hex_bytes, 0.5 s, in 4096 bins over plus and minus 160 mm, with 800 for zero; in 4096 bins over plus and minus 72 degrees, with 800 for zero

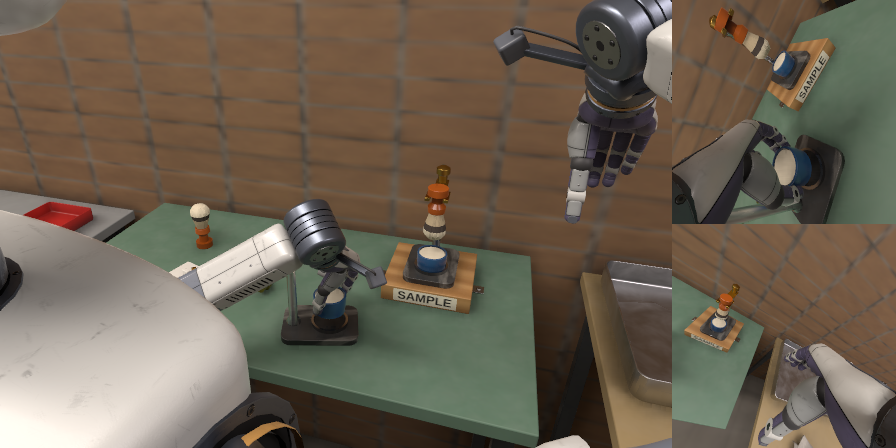R 283 239 526, 0 100 0, 49 0 87, 96, tips 15 -12 123, 21 106 124, 4 106 125, -13 107 122, -28 104 102. L -14 518 706, -26 95 16, -54 0 -84, 50, tips 16 -9 125, 24 -75 125, 7 -73 125, -10 -42 56, -22 -41 51. Base. Camera 584, 0 47 88, 100 1 0

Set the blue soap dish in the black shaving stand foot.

80080080080080080000080080080080080080080080080080080080080080080081280380D7F5801804A1C800800800800800800800800800800800800800800800800800800
